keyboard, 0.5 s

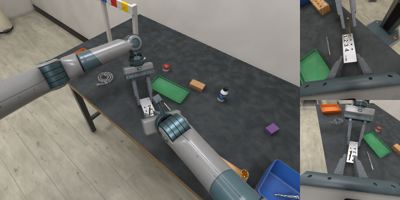R 8 617 421, -24 70 67, 94 0 34, 28. L -18 666 536, 20 82 -54, -94 0 -34, 50. Camera 1466, 1 78 63, 100 -1 0

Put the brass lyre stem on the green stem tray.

R> r1 s1 x28 L> d1 w1 x10
